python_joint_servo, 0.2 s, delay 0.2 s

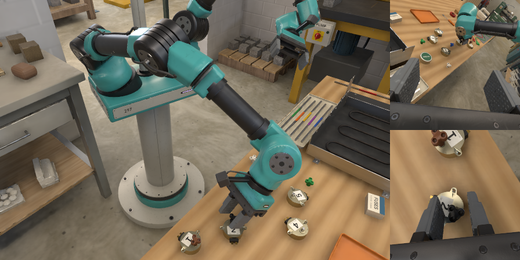R joints -16 72 60 -52 79 -45, 790 -132 849, -5 -57 -82, -100 7 1, 36. L joints 26 16 123 93 55 53, 510 293 1043, 73 -66 -20, -56 -73 39, 94. Camera 1074 -411 1444, -66 40 -64, 52 85 0
right.servo_j([-0.271, 1.252, 1.052, -0.909, 1.386, -0.777])
right.gripper.move(0.036)
left.servo_j([0.458, 0.287, 2.142, 1.624, 0.955, 0.919])
left.gripper.move(0.094)

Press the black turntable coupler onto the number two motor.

right.gripper.move(0.000)
